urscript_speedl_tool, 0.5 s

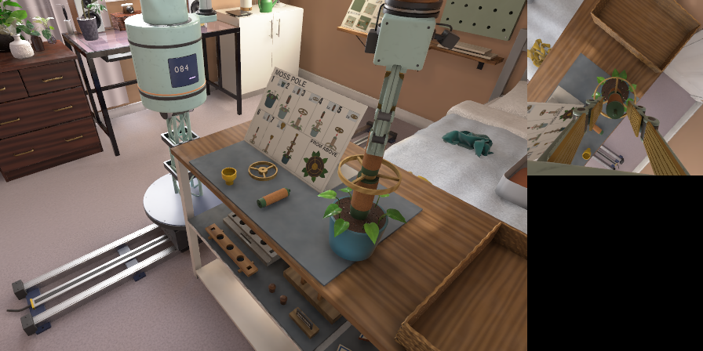R 249 355 620, 0 100 0, -36 0 -93, 60. Camera 698, 1 60 80, 100 -2 0

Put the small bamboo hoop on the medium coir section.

speedl(in_tool([-0.011, -0.006, -0.112, 0.00, 0.00, -0.03]), a=5)
rq_move(152)
